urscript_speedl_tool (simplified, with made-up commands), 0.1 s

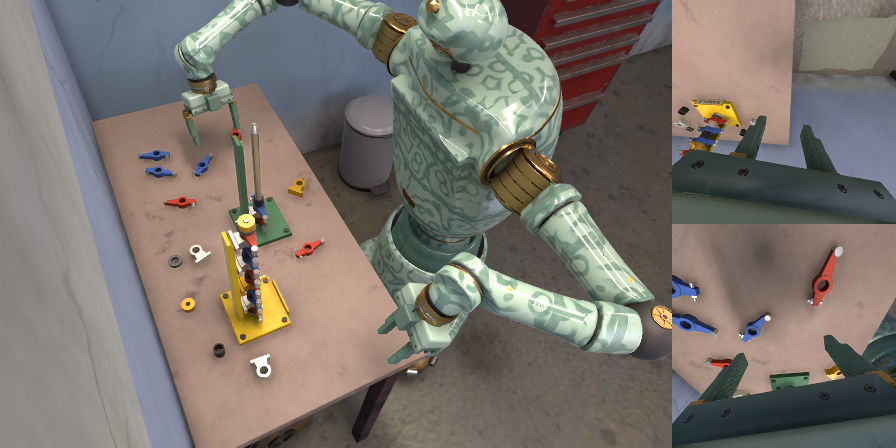R -236 921 979, 18 95 -24, 80 0 61, 106. L 170 845 374, -41 90 -11, 25 0 -97, 48. Base. Camera 1018, 7 80 60, 100 -8 0

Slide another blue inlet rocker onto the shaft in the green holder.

right: speedl(in_tool([0.015, -0.066, 0.036, -0.22, 0.06, -0.63]), a=5)
right: rq_move(9)
left: speedl(in_tool([0.109, 0.082, -0.072, 0.05, -0.02, 0.08]), a=5)
left: rq_move(144)
set_base([0.000, 0.000, 0.00])
